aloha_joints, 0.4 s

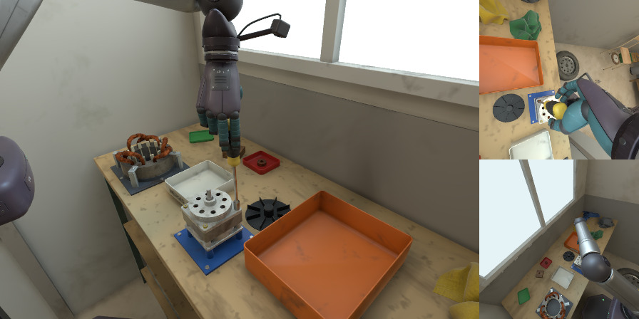R joints -11 49 -64 81 28 76 81, 506 -251 1128, 22 30 -93, -63 -68 -37, 44, tips 15 17 125, 24 76 125, 6 76 125, -10 41 66, -22 40 59. Torso joints 800. Base. Camera 221 -652 1360, 51 69 -51, 78 -62 -5
[-0.191, 0.859, -1.109, 1.412, 0.496, 1.330, 1.411, 0.46, 0.015, 0.017, 0.125, 0.024, 0.076, 0.125, 0.006, 0.076, 0.125, -0.010, 0.041, 0.066, -0.022, 0.040, 0.059, 0.800, 0.000, 0.000, 0.000]

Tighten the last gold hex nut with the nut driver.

[-0.165, 0.631, -0.883, 1.595, 0.313, 0.844, 0.466, 0.46, 0.015, 0.017, 0.125, 0.024, 0.076, 0.125, 0.006, 0.076, 0.125, -0.010, 0.041, 0.066, -0.022, 0.039, 0.060, 0.800, 0.000, 0.000, 0.000]
